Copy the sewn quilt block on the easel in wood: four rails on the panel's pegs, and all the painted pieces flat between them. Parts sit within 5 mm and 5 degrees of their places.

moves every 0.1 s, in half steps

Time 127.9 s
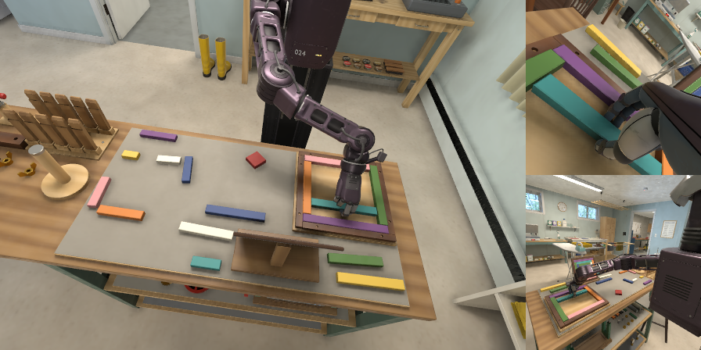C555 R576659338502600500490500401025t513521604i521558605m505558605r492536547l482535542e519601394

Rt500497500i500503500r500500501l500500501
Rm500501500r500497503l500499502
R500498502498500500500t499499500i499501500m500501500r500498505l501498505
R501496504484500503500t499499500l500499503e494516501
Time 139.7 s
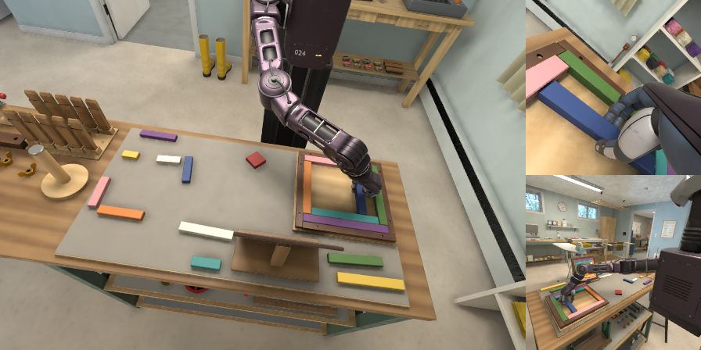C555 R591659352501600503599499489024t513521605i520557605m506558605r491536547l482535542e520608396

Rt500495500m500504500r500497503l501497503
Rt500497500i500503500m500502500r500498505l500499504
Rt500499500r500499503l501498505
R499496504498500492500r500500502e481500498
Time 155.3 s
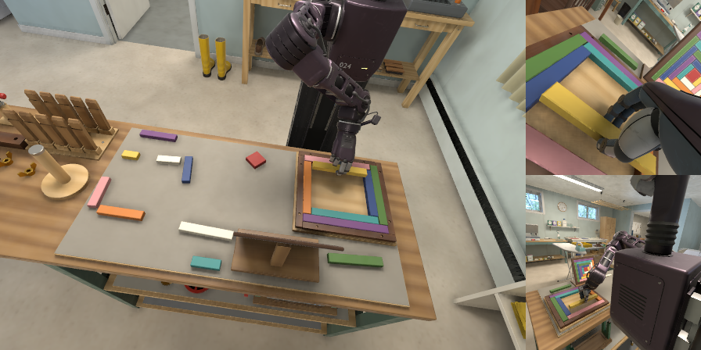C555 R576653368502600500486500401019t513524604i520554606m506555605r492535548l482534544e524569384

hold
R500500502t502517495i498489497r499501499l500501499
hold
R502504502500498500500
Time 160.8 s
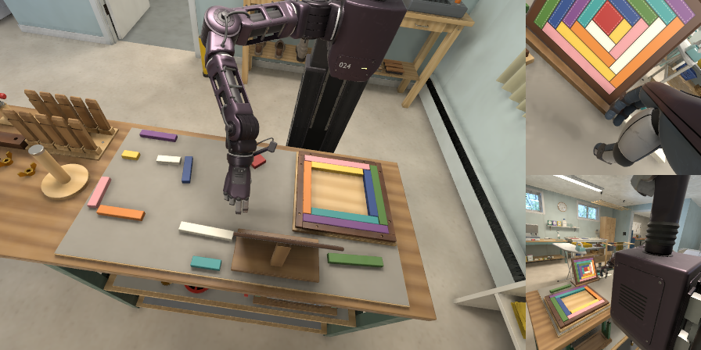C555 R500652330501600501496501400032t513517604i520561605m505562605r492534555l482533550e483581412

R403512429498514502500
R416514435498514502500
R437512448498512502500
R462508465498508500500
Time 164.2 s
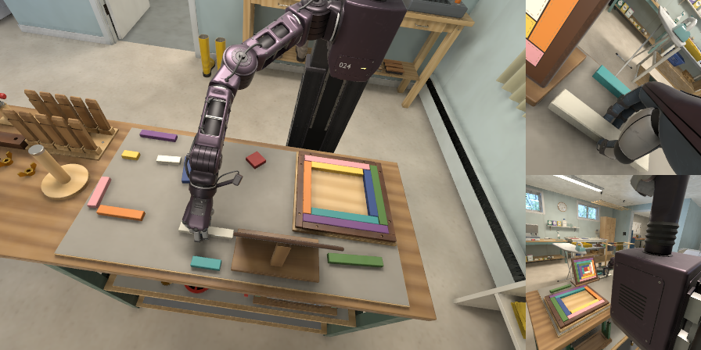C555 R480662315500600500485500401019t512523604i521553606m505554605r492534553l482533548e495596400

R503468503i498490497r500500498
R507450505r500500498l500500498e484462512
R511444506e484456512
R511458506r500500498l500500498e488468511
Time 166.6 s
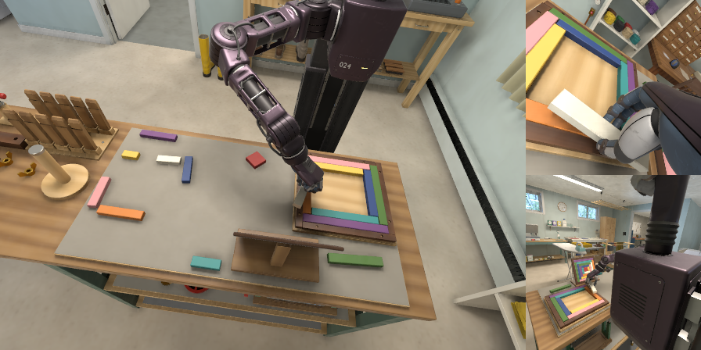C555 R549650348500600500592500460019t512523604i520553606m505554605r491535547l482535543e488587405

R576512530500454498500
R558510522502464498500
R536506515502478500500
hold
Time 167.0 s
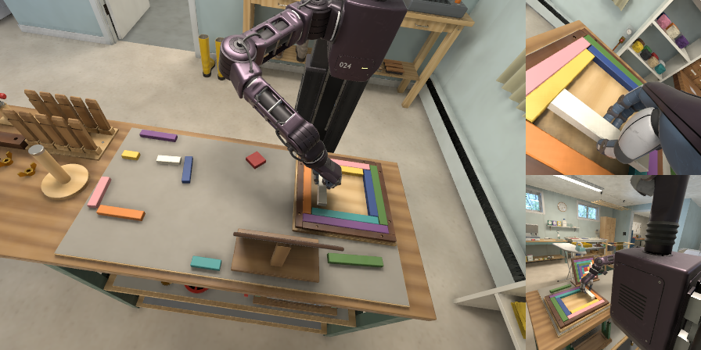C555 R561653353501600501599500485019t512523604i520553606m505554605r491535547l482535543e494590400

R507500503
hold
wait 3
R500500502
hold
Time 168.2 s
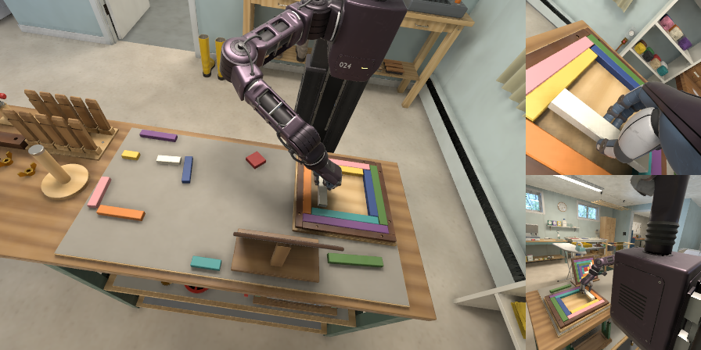C555 R561654353501600501599500486019t513523604i520554606m505554605r491536547l482535543e495591399

R502524500
R502522500500500502500
R502516502t502514496i499492498m499494498
R502508502t501505499i500497499m500498499
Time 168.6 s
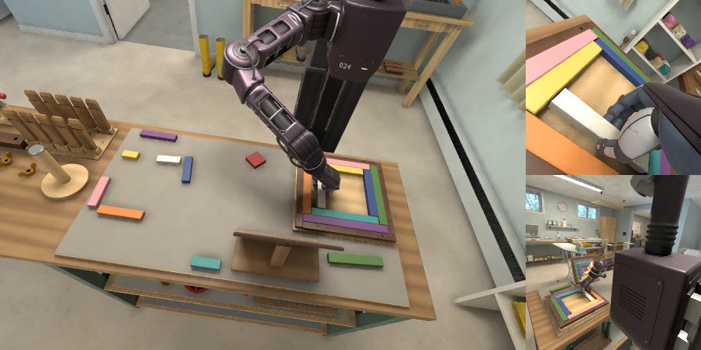C555 R561659353500600501599500487019t513523604i521554606m505554605r491536547l482535543e496593399

Rt500499500i500501500m500501500
Rt500497500i500503500m500503500
Rt500495500i500505500m500505500
R502500502t500494500i500508500m500507500r500498502l500498502
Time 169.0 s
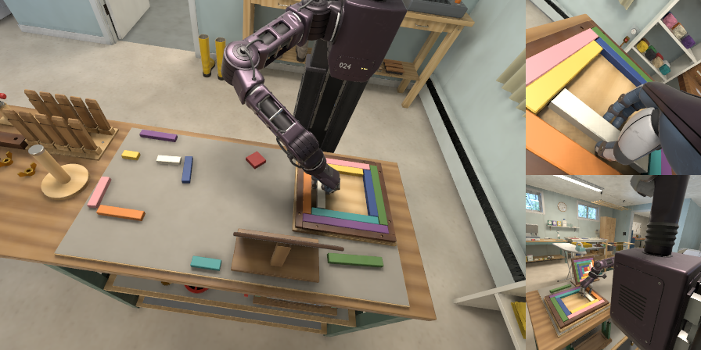C555 R561659353500600501599500487027t513519605i521558606m505558605r491536547l482535543e496593399

Rt500497500i499506500m500504500r500498505l501497503
Ri499503500r500499504l500499504
R502498502500500502500r500500503l500500503
R502496502501498516500r500500502l500500502
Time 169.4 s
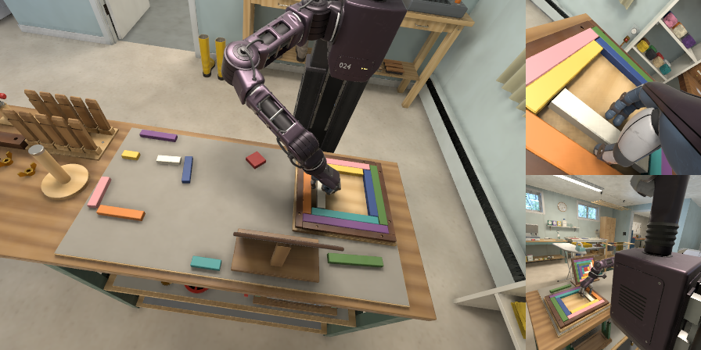C555 R561659353499600501599501487033t513517605i520562606m505561605r491534552l481534547e496593398

R505494503503496530500
R505492503503494540500r500500502l501500501
R500492502503494540500l501500501
R491494504501496534500r500500502l500500501
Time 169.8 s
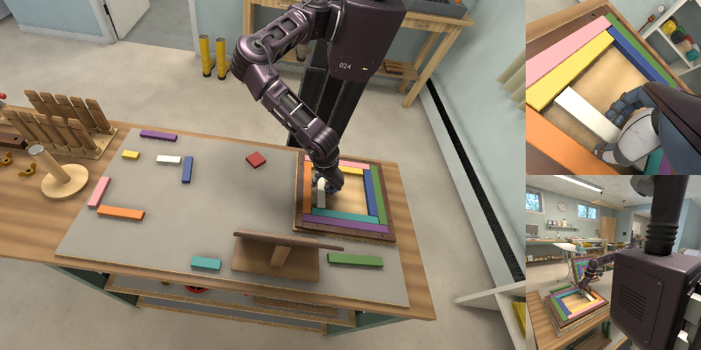C555 R560658353474596502596526491033t513517605i520562606m505561605r491534554l482533548e502586393

R482496504501500524500l500500501
R480496504l500500501
R480498504501500506500r500500501
R486498503l501500501
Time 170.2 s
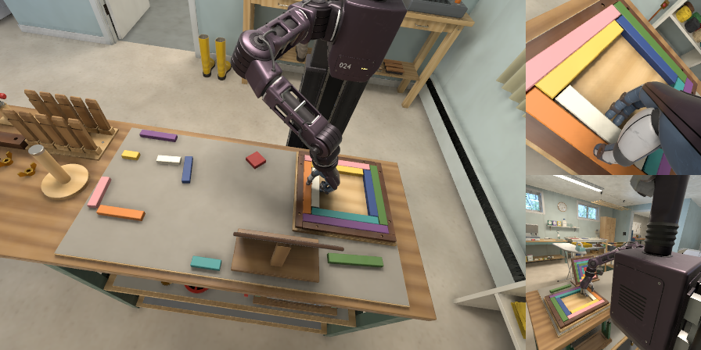C555 R556657353466594503593534491033t513517605i520562606m505562605r491534555l482533549e503583392

R492498502
Ri500499499e500494500
Ri500498499
hold
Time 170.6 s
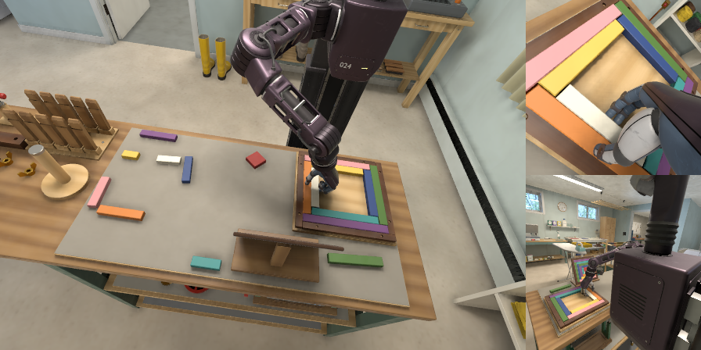C555 R555657353466594503593535491034t513517605i520563605m505563605r492534555l482533550e503582392

Ri500497500m500498500
Rm500497500
R502500502i500496500
R509500502
R511494502499500496500i499496499
R508484500498500490500m500497499
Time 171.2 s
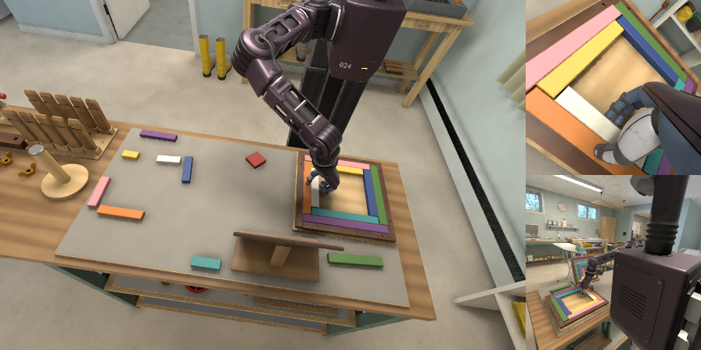C555 R556657353466594503594534491032t513517605i520560605m505561605r492534555l482533550e504582392

R502470502498500480500i499500500m500500499
R497458503497500468500i500502500m500501500
R499460494497506468500t500501500
R505472478497520478500
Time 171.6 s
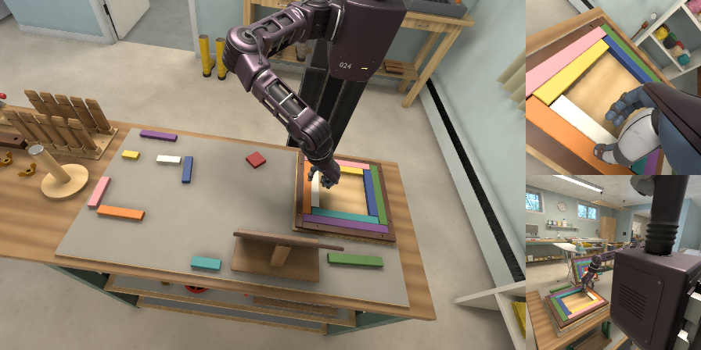C555 R556650353483599501598517489032t513517605i519561605m505561605r492534555l482533550e497584397

R518486459497534488500
R526494443498546492500e524490480
R529498434497552495500
R530500432497556495500
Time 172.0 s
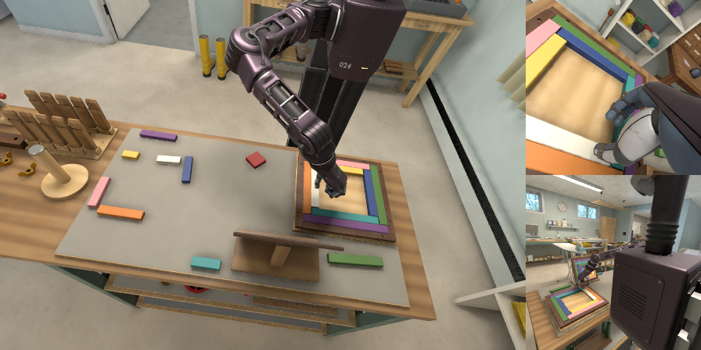C555 R561648343491600504592510462031t513517605i520561605m505561605r492534555l482533550e500582395

R529502434494556493500
R529504434494556493500
R529504434492556493500e551482470
R530506432493556495500e561482468
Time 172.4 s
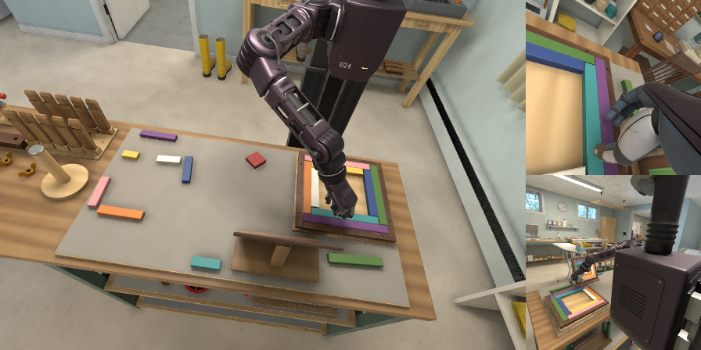C555 R566649329497600503571504430031t513517605i520561605m505561605r492534555l482533550e509580389

R531504434493556495500e565484469
R531506434493558497500e571492470
R531506434496556499500
R532508430496556501500e582528472
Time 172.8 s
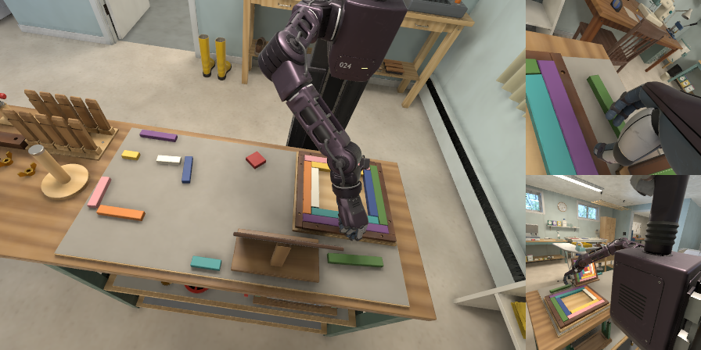C555 R572651316500600501540501409031t513517605i520561605m505561605r492534555l482533550e522579383

R530512432498556500500e579546478
R527516439498554500500
R524516450498546500500
R518512461498534502500
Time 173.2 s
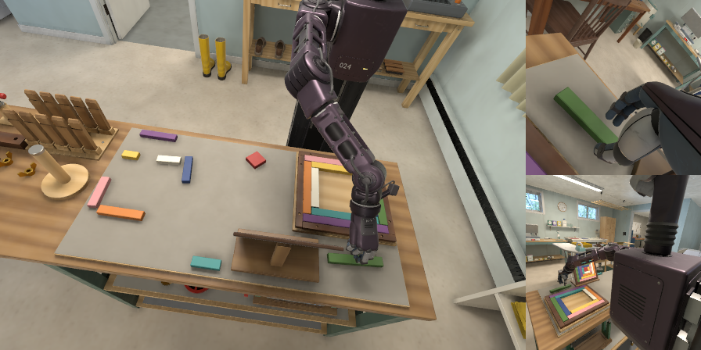C555 R577653303501600500506500400031t513517605i520561605m505561605r492534555l482533550e538587380

R513508477498522502500
R506506490
hold
hold
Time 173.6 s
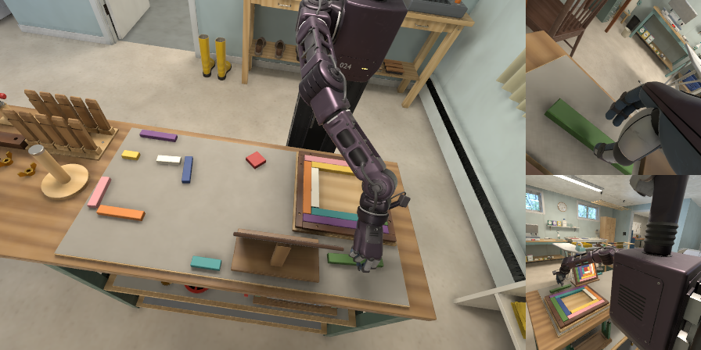C555 R578655300500600500497500400031t513517605i520561605m505561605r492534555l482533550e545591379

hold
R500510502500500500500
R500524502
R502532502502500500500
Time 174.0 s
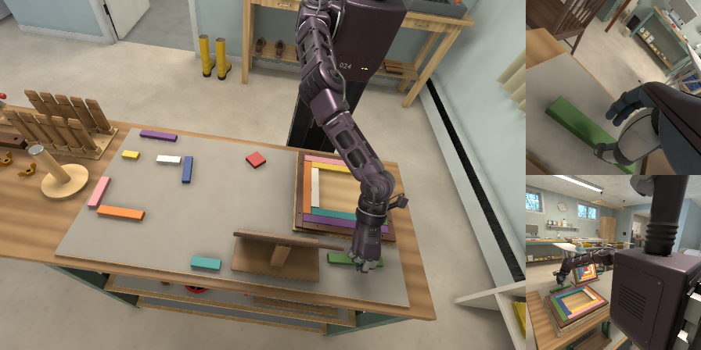C555 R578657300500600500497500400031t513517605i520561605m505561605r492534555l482533550e546592379

R502528502e508532507
R502522502
R500514502
hold
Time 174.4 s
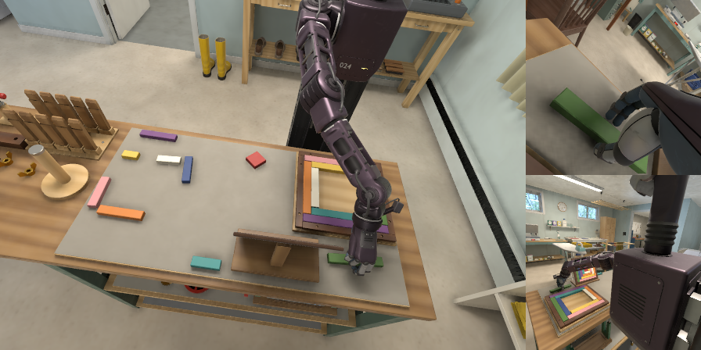C555 R578662300500600501497501400031t513517605i520561605m505561605r492534555l482533550e548597380

hold
hold
Rt500505500i500496500m500495500
hold
Rt500505500m500495500
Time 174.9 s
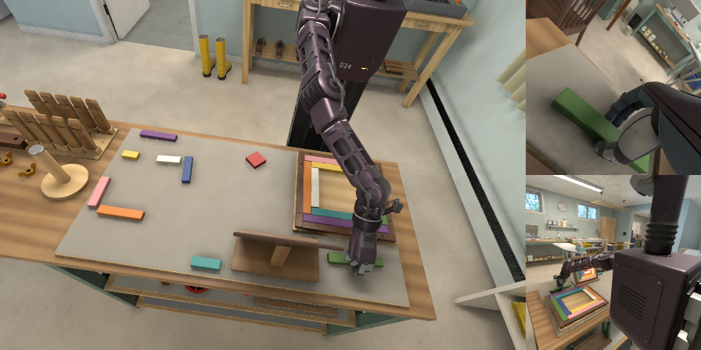C555 R578662300500600500497500400025t513521605i520559605m505558605r492534555l482533550e548597380

Rt500505500i500496500m500495500
Rm500495500
Rt500499500i500497501m500500499
R500500502t500504499i500499500m500498499
Rt500511497i500497499m500495498r500500499l500500499
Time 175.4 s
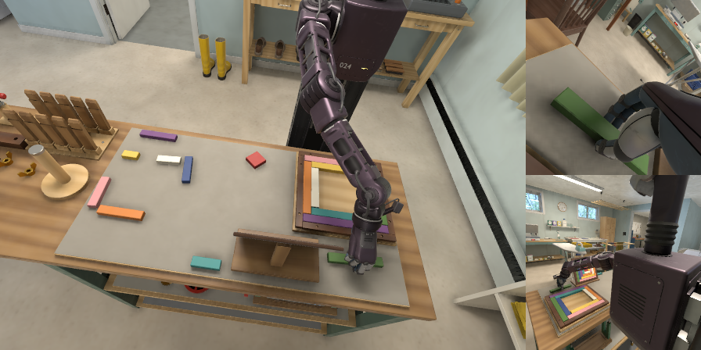C555 R578662300500600500497500400022t513521605i520556606m505556605r492534555l482533550e548597380

Rt501519494i499494497m500491497r500500497l500500498
Rt501519494i499493498
R502492502i499492498m499490496l501500498
R502476502r500500498l501500498
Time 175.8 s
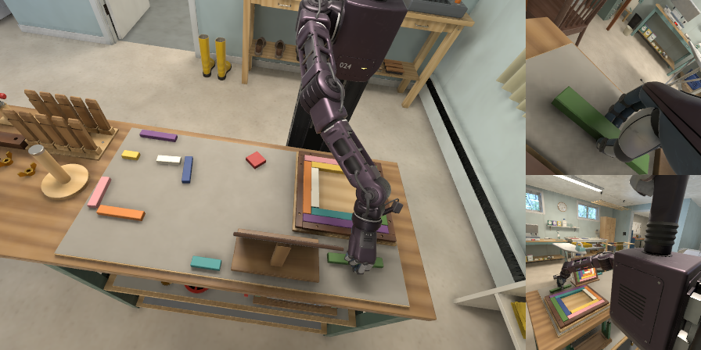C555 R578662300500600500497500400019t513524604i520556605m506555605r492534553l482533548e548597380

R501458504r500500498
R500444510r500500498l500500498
R499450513
R500470510r500500498l500500498
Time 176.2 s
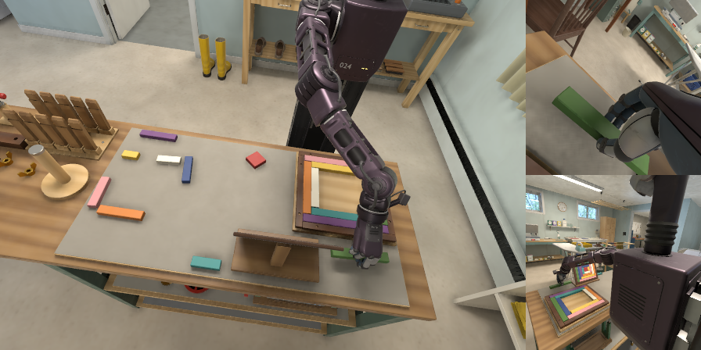C555 R578653301500600500497500400019t513524604i520555605m505555605r492534551l482533546e543591379

hold
hold
Rr500501498l500501499
R505498505
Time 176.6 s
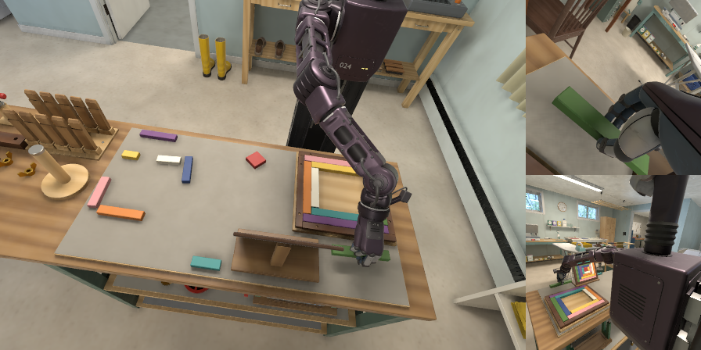C555 R578652302500600500497500400019t513524604i520555605m505555605r492534549l482534544e542590379

R519492520500498500500
R537484539500496500500
R558482561498494500500
R574484576498492500500
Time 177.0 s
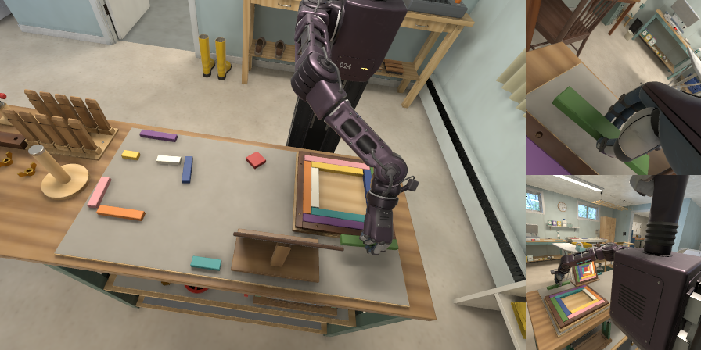C555 R586650310500600500500500400019t513524604i520555605m505555605r492535548l482534544e540586379

R582490584500490500500
R582494584502490500500
R579496579502490500500e526484498
R571500572500492500500e527484500
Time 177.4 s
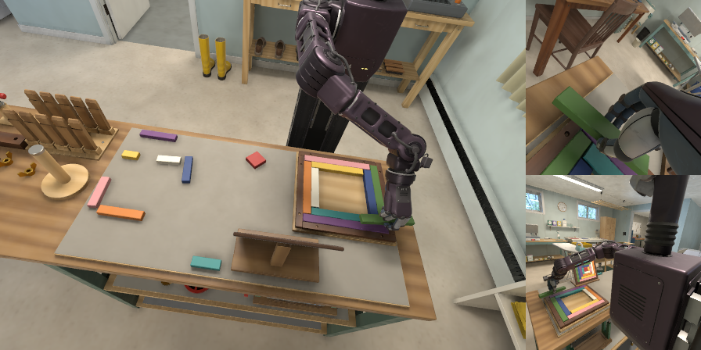C555 R602648326500600500506500400019t513524604i520555605m505555605r492535548l482534544e542582379

R556504559500492500500
R540506542
R521506522
R508502508
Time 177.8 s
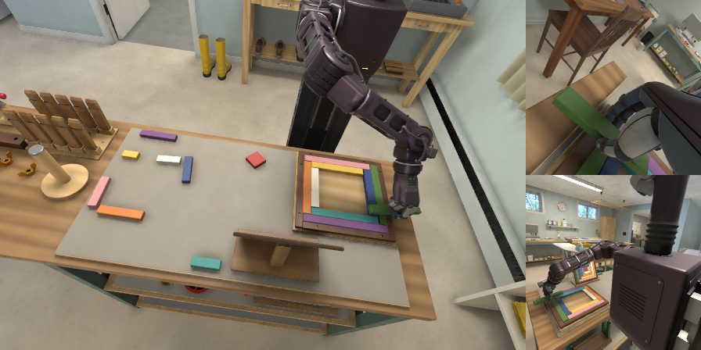C555 R608650333500600500509500400019t513524604i520555605m505555605r492535548l482534544e546582379

hold
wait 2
B500500499
B496497489
B490493471
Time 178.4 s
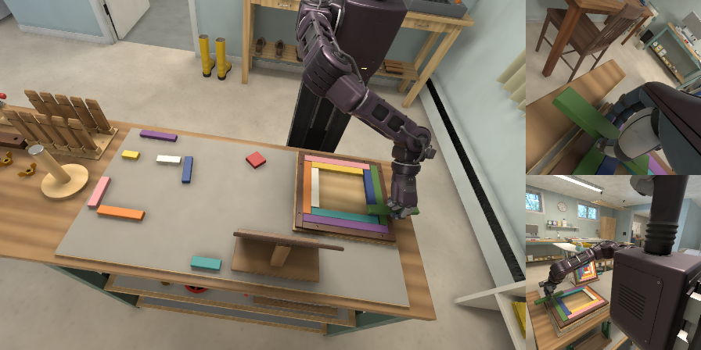C555 R606650333500600500507500400019t513524604i520555605m505555605r492535548l482534544e545582380

B484488453
B481486444
B481486445
B485489455
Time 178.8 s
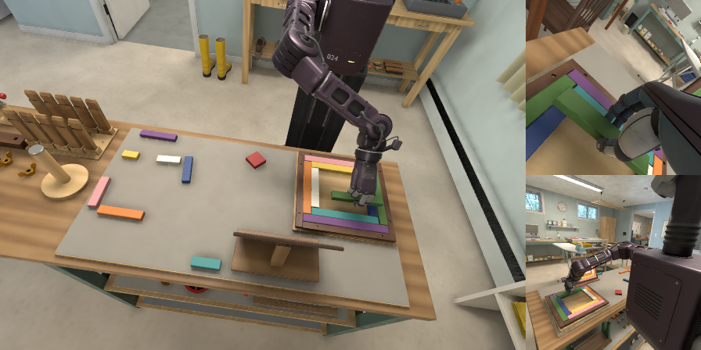C555 R580649341500600500492500400019t513524604i520555605m505555605r492535548l482534544e529582395

B491494474
hold
hold
hold
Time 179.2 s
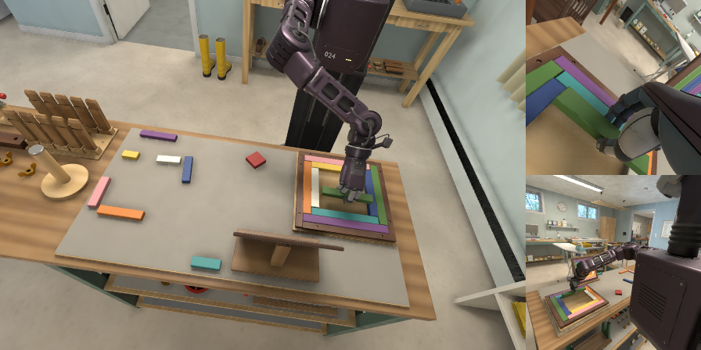C555 R576650342500600500489500401019t513524604i520555605m505555605r492535548l482534544e524582400

hold
hold
hold
hold
R503502501i499491497m500491497r500501499l500501499
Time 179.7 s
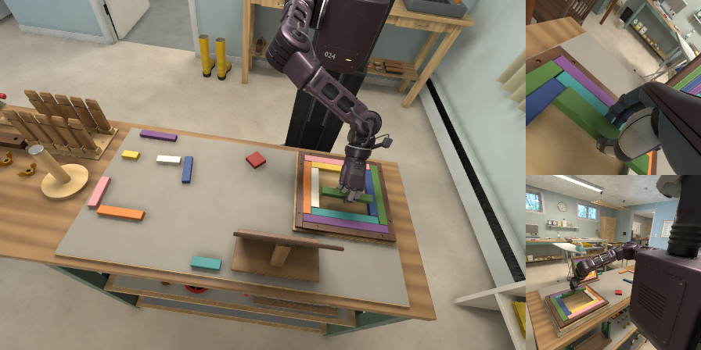C555 R576650342500600500489500401019t513524604i520555605m505555605r492535548l482534544e524582400

R502512505500494500500
R504522509499490498500
R504518509
hold
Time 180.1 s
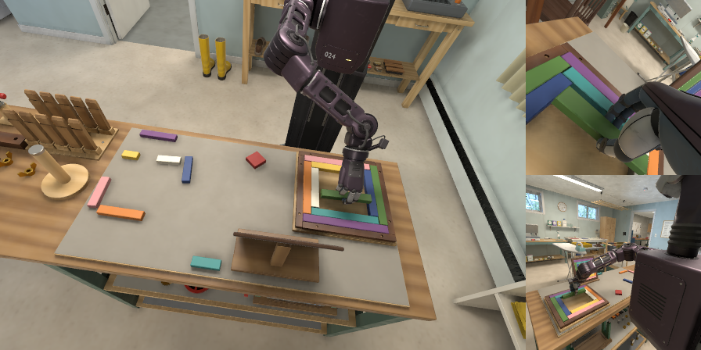C555 R576653343501600500494500400019t513524604i520555605m505555605r492536547l482535543e523584400

hold
hold
R503504501500500504500
R503512503501502506500
R505520502501502506500
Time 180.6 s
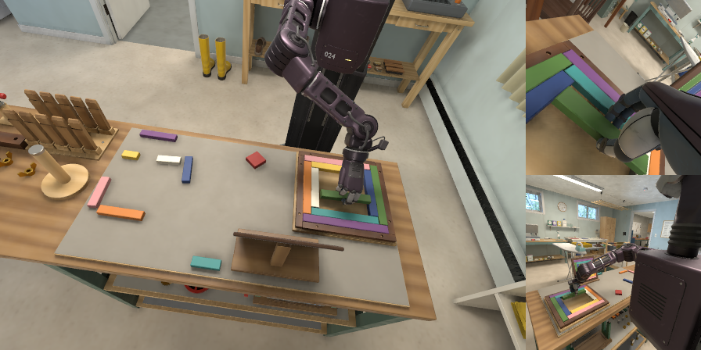C555 R577654343499600500493500400019t513524604i520555605m505555605r492536547l482535543e524584400

R503524503e501534502
R503522501e498542501
R498518501t501513496i499494498m500493497e495534502
R501512502t500505499i500498499m500498499
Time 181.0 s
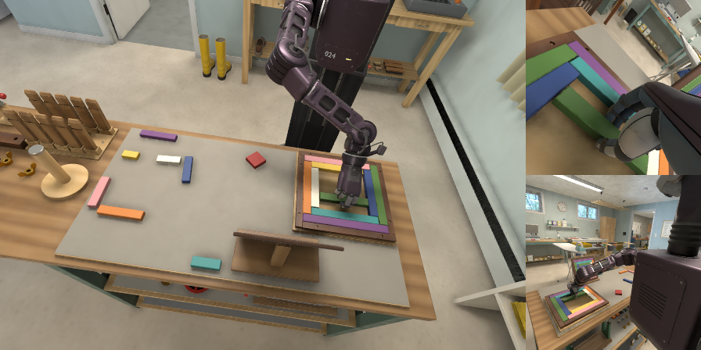C555 R577659343498600500493500400019t513524604i520555605m505555605r492536547l482535543e525591400

Rt500499500i500501500m500501500
Rt500497500i500503500m500503500
Rt500495500i500505500m500505500
Rt500495500i500506501m500506500r500500503l500499503
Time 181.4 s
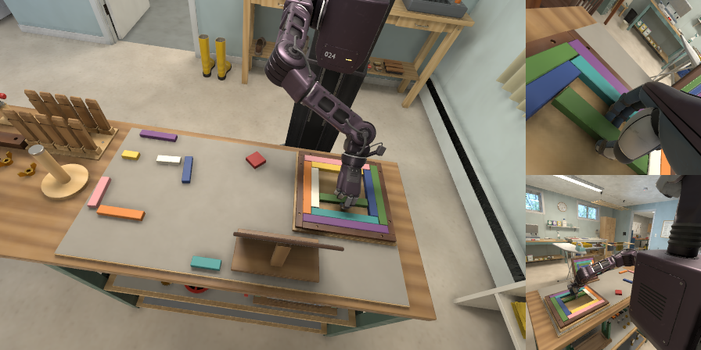C555 R577659343498600500493500400025t513521605i520558605m505558605r492536547l482535543e524591400

Ri500503501m500504500r500499503
Rt500498500r500499506l501498505
R501498502498500501500l500500503
R502496504485502500500l500500503
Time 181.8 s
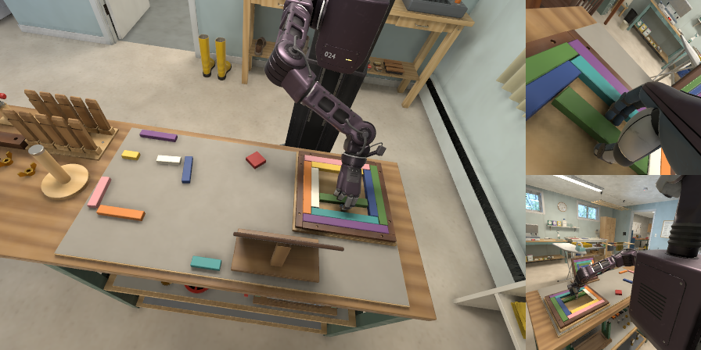C555 R577659343498600500493500400032t513517605i520561606m505562605r492534552l482533547e524591400

R502494504470502500500r500500502l500500501
R501494502459504501500l500500501
R500494496459504501500r500500502l500500501
R502496484468502501500
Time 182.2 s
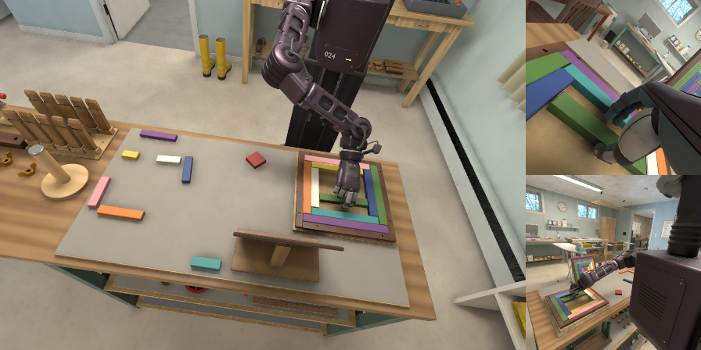C555 R577658343497597476490476403032t513517605i520561606m505562605r492534554l482534549e522594401

R500496474477500502500r500499501l501499502
R497498469487500501500l501499501
R498498470
R499498478e510498498
